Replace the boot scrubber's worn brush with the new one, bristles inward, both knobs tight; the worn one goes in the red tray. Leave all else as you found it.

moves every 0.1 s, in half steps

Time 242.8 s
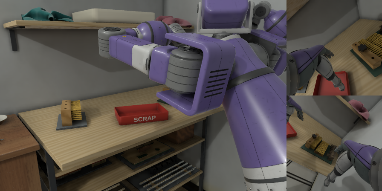C515 R608525519500600500441500581096t515488623i521606624m504606625r487607622e674526476 L520549506500600500559500419096t515512623i521394624m504394625r487393622e472507443

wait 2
R500502500 L500502500
Re503492491 Le500496500
Re507486486 Le501490498
Re509482482 Le501486498
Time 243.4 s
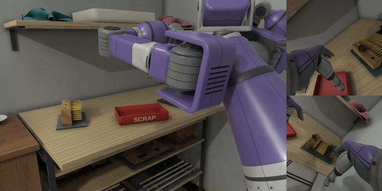C515 R608525519500600500441500581096t515488623i521606624m504606625r487607622e674524474 L521549506500600500559500419096t515512623i521394624m504394625r487393622e473506443

Re509482482 Le499488497
Re509478480 L500500500e501484498
Re508478479 L500504500e501486498
R500502500e508480479 Le499486497
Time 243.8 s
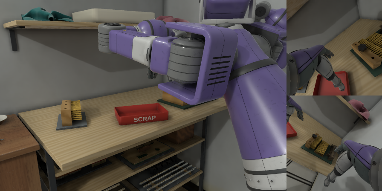C515 R608525519500600500441500581096t515488623i521606624m504606625r487607622e676520470 L520549506500600500559500419096t515512623i521394624m504394625r487393622e473503443

Re507478481 Le500486496
Re508474479 Le501482496
Re509468476 Le501478496
Re508470477 Le503480497
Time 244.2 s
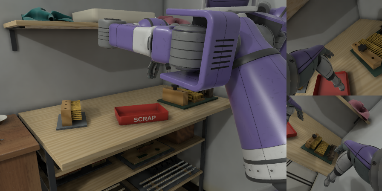C515 R608525519500600500441500581096t515488623i521606624m504606625r487607622e678514466 L520549506500600500559500419096t515512623i521394624m504394625r487393622e473499442

Re508468479 Le502478494
Re508464477 Le504474495
Re508462477 Le506474496
Re507462481 Le506476496
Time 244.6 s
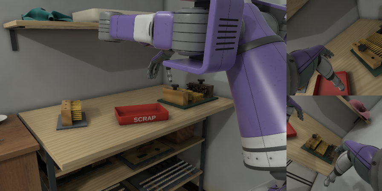C515 R608525519500600500441500581096t515488623i521606624m504606625r487607622e680507462 L520549506500600500559500419096t515512623i521394624m504394625r487393622e474494441

Re506466485 Le507478494
R500498500e507462486 L500498500e508474495
Re507466488 Le507476494
Re505478491 Le506484496
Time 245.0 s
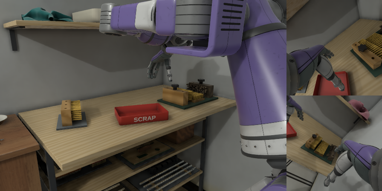C515 R608525519500600500441500581096t515488623i521606624m504606625r487607622e681500459 L520549506500600500559500419096t515512623i521394624m504394625r487393622e475489440

R500498500e502486494 Le504490495
Re504490495 L500496500
hold
hold
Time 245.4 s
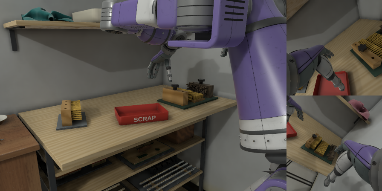C515 R608525519500600500441500581096t515488623i521606624m504606625r487607622e681497458 L520549506500600500559500419096t515512623i521394624m504394625r487393622e476487440

L500498500
hold
hold
Re500510500
Re493528508
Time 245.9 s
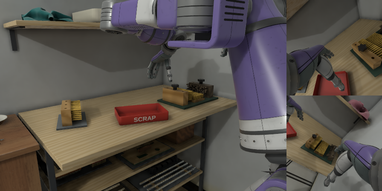C515 R608525519500600500441500581096t515488623i521606624m504606625r487607622e681498458 L520549506500600500559500419096t515512623i521394624m504394625r487393622e476487440

Re490544511
Re487552512
Re484550513
Re481548517
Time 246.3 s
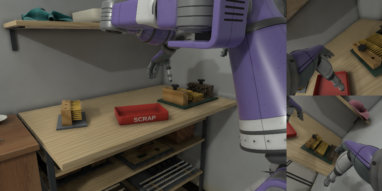C515 R608525519500600500441500581096t515488623i521606624m504606625r487607622e678508461 L520549506500600500559500419096t515512623i521394624m504394625r487393622e476487440

Re479548518
Re477548517
Re472550519
Re470550519
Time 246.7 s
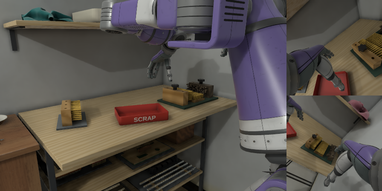C515 R608525519500600500441500581096t515488623i521606624m504606625r487607622e674518464 L520549506500600500559500419096t515512623i521394624m504394625r487393622e476487440

Re467550520
Re462548522
Re458550523
Re454548526
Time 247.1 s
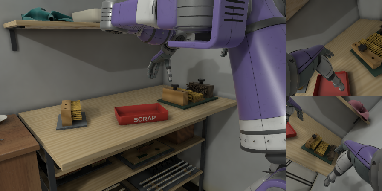C515 R608525519500600500441500581096t515488623i521606624m504606625r487607622e666529469 L520549506500600500559500419096t515512623i521394624m504394625r487393622e476487440

Re450546526
Re445544529
Re448538526
hold
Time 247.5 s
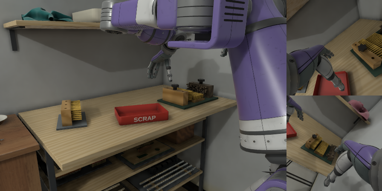C515 R608525519500600500441500581096t515488623i521606624m504606625r487607622e655538474 L520549506500600500559500419096t515512623i521394624m504394625r487393622e476487440

hold
hold
R487504500e507494498 L488496493500502500500
R470510502e521482495 L471492487500506500500
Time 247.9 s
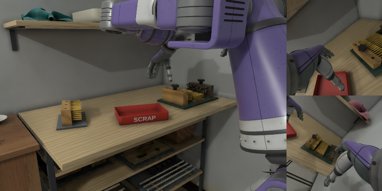C515 R607525519500600500441500581096t515488623i521606624m504606625r487607622e654538474 L520549506500600500559500419096t515512623i521394624m504394625r487393622e475487439

R444518503e537462499 L444486477500512500500
R420526503e545442510 L423482467500516500500
R397534503e527436536 L400478459500520500500
R383538504e501436560 L391474456500522500500
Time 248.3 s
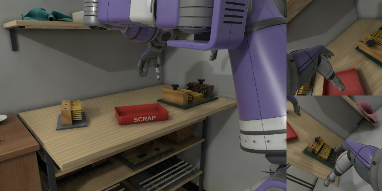C515 R592531520501600500441501581096t515488623i521606624m504606625r487607622e661527478 L505545499500600500549500413096t515512623i521394624m504394625r487393622e463484425

R390536504e490432569 L396474458500522500500
R405532503e482434568 L407478462500520500500
R413530504e453484559 L418480463498518499500
R402534507e408548554 L404476459498520499500
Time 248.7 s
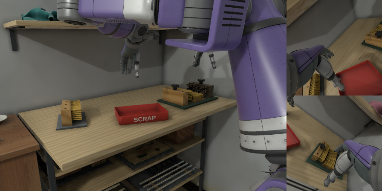C515 R572538521501600500441501581096t515488623i521606624m504606625r487607622e656517492 L485541491500600500536500407096t515512623i521394624m504394625r487393622e454481404

R383538506 L392472456500522500500
R371542504 L392476456500522500500
R379538505 L411478463500518500500
R392536505 L437484475500514500500
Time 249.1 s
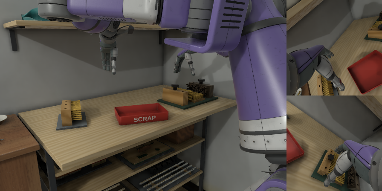C515 R547546521500600500441501581096t515488623i521606624m504606625r487607622e629531499 L464535482500600500522500402096t515512623i521394624m504394625r487393622e451481385

R409532505 L461490484
R437522503 L484496492500504500500
R461514503
R482506502 L500500500
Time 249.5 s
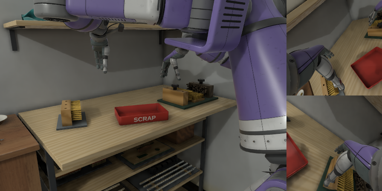C515 R532551522500600500441500581096t515488623i521606624m504606625r487607622e615535500 L459534479501600500518500402096t515512623i521394624m504394625r487393622e450481381

hold
R500500500
hold
R500500500500498500500
Re491516488
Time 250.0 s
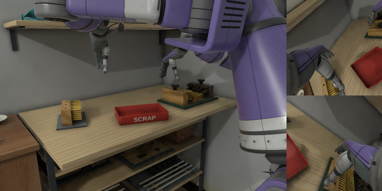C515 R531551522500600500441500581096t515488623i521606624m504606625r487607622e614535500 L459534480500600500518500402096t515512623i521394624m504394625r487393622e450481381

Re481534476
Re474540467 Le501492503
hold
Re491512488
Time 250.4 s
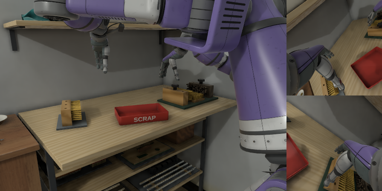C515 R531551522500600500440500580096t515488623i521606624m504606625r487607622e610541495 L459534480500600500518500402096t515512623i521394624m504394625r487393622e451480382

hold
hold
hold
hold
B500499496
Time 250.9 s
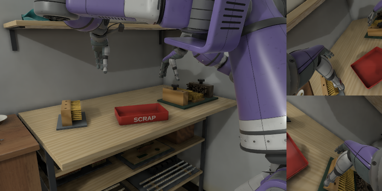C515 R531551522500600500440500580096t515488623i521606624m504606625r487607622e610542494 L459534480500600500518500402096t515512623i521394624m504394625r487393622e451480382

B501498485
B502496470
B503493455
B504491444
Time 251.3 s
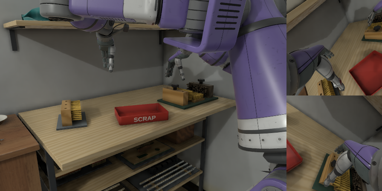C515 R541551527500600500446500584096t515488623i521606624m504606625r487607622e618542493 L466534490501600500510500401096t515512623i521394624m504394625r487393622e450480392

R502500501 B504490433
B504489428
B504488424
B505488424
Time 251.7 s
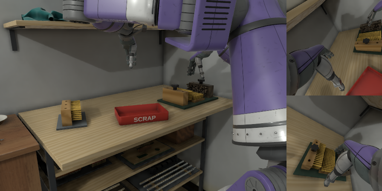C515 R571551535500600500465500594096t515488623i521606624m504606625r487607622e639542486 L490534514501600500490500401096t515512623i521394624m504394625r487393622e455480422

B505489429
B504491435
B503492445
B502494457
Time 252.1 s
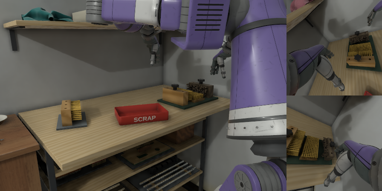C515 R600551537500600500483500599096t515488623i521606624m504606625r487607622e657542476 L516534533500600500471500404096t515512623i521394624m504394625r487393622e464480449

B502495471
B501498486
hold
L498500499500500500500
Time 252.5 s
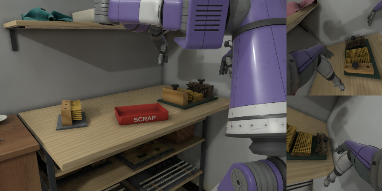C515 R609551537500600500489500599096t515488623i521606624m504606625r487607622e662542473 L525534537500600500466500406096t515512623i521394624m504394625r487393622e468480456

hold
hold
hold
hold
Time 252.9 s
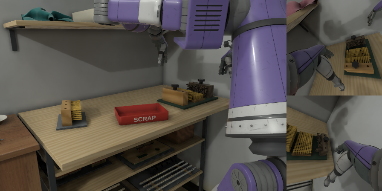C515 R608551537500600500489500599096t515488623i521606624m504606625r487607622e662542473 L524534536500600500466500406096t515512623i521394624m504394625r487393622e468480456

hold
hold
Ri498500500m500487500r500495501
Ri496500500m500461491r500472499
Ri495500500m501443468r501440477
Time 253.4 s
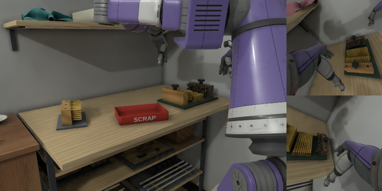C515 R608551537500600500489500599090t515488623i518605624m504580622r487589622e662542473 L524534536500600500466500406096t515512623i521394624m504394625r487393622e468480456

Rm502452453r502440452
Ri498500500m502475459r504465451
Rr502491466
Rm501499492
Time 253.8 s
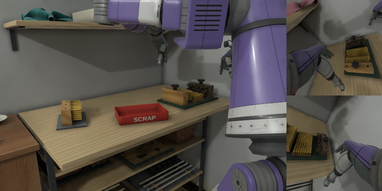C515 R608551537500600500489500599072t515488623i516605624m506543576r490541570e662542473 L524534536500600500466500406096t515512623i521394624m504394625r487393622e468480456

Rm500500498r500500494
R496500505500502500500t500504501i499496501
R490502516500506500500t500510501i499490501
R478504532500514500500t500511501i500489501
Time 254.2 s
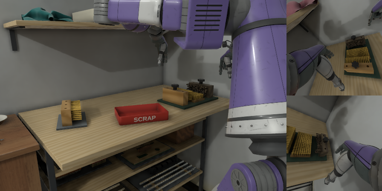C515 R607552539500600500492500600062t515494624i515598625m506544574r490541566e661542474 L524534536500600500466500406096t515512623i521394624m504394625r487393622e468480456

R462508556500524500500t500513500i500487500
R448512577500532500500t500512500i500487500
R438512594500538500500t500513500i500487500
R432512599503540499500t500510500i500491500m500500499r500500499e400458559
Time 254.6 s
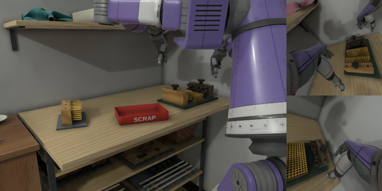C515 R596554555500600499516501599039t515509624i515582625m506544574r490541566e645539483 L524534536500600500466500406096t515512623i521394624m504394625r487393622e468480456

R433512595503538499500t500502500i500499500m500500499r500499500e410442559
R448510579503532499500t500501500i500498500m500500499e421444546
R467506554502524501500t501516498i502483498m500500498r500500499
R479504533502514501500t499500500i500499500m500500501r501500500
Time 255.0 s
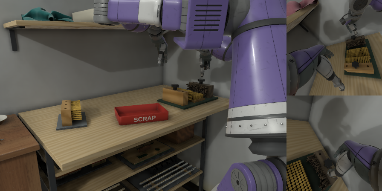C515 R586556570500600499536501593025t516518624i516572625m506544573r490540566e627529493 L524534536500600500466500406096t515512623i521394624m504394625r487393622e468480456

R491502514t500499500m500500501
Rt499493501r500500501
R500500500502500501500t500498500
hold
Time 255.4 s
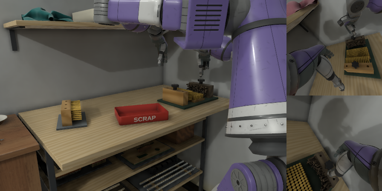C515 R585556571500600500537500593034t515513624i515580625m506544574r490540566e625527494 L524534536500600500466500406096t515512623i521394624m504394625r487393622e468480456

Rt500505500i500495500
R500504500t500509500i500493500r500500499
R500512500t500502500i500499500r500500499
R500520500t500504500i500496500
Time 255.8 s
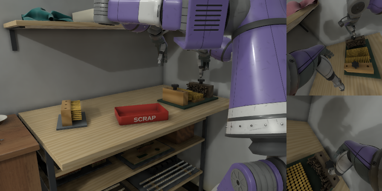C515 R585558571500600500537500593026t515519624i515576625m506544574r490540566e625528493 L524534536500600500466500406096t515512623i521394624m504394625r487393622e468480456

R500526500t500499500i500500501r500500501
R500528500i500499500r500500501
R500526500
R500518500
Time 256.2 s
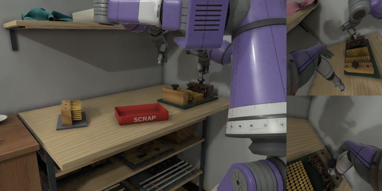C515 R585563571500600500537500593026t515519624i515575625m506544574r490540566e625530492 L524534536500600500466500406096t515512623i521394624m504394625r487393622e468480456

R500510500
hold
R500502500
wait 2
Rt500504500i500496500
Rt500510500i500490500
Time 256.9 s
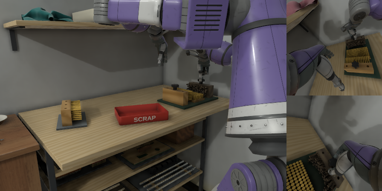C515 R585564571500600500537500593026t515519624i515575625m506544574r490540566e625530492 L524534536500600500466500406096t515512623i521394624m504394625r487393622e468480456

Rt500504500i500497500r500500499
Rt501509498i501491498m500500498r500500498
Rt501515496i502484496m500500497r500500497
Rt501518495i502481495r500500497
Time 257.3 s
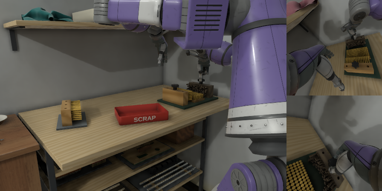C515 R585564571500600500537500593017t515525624i515570625m506544572r490540564e625530492 L524534536500600500466500406096t515512623i521394624m504394625r487393622e468480456

R500500500500490500500t501519495i502480495m500500497r500500497
R500500500500466500500m500500497r500500497
R500500500500446500500m500500497r500500497
R500500500500438500500t501519495m500500497r500500497
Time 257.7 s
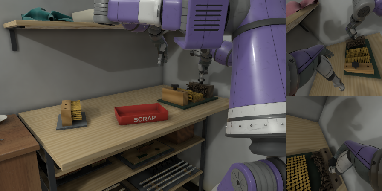C515 R585564571501600500510500599017t515525624i514570625m506544568r490540560e630532491 L524534536500600500466500406096t515512623i521394624m504394625r487393622e468480456

R500500500500438500500
R500500500500438500500m500500497r500501497e547494500
R500500500499446502500
R500500500499470502500m500500497
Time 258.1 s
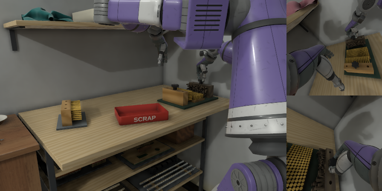C515 R585564571500600500471500596017t515525624i514569625m506544565r490541557e639531491 L524534536500600500466500406096t515512623i521394624m504394625r487393622e468480456

Rr500501499
hold
Rm500501499r500501499
R500498500t500512497i502488497
Rt500502500i500498500m500500501r500499500
R501496498t500499500i500501500m500499501r500499501
